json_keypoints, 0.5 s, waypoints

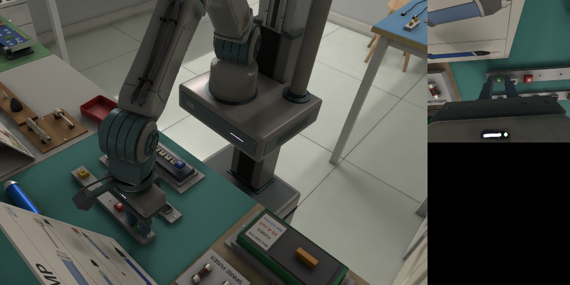R 582 246 32, 1 0 -100, 7 -100 0, 24. Camera 783 598 610, -55 -49 -67, -71 70 7
{"arm": {"points": [581.0, 246.6, 151.6, 580.3, 268.2, 31.5, 583.2, 224.1, 31.6]}}

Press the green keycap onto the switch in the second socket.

{"arm": {"points": [580.8, 246.5, 147.6, 580.4, 265.2, 27.5, 583.1, 227.2, 27.6]}}
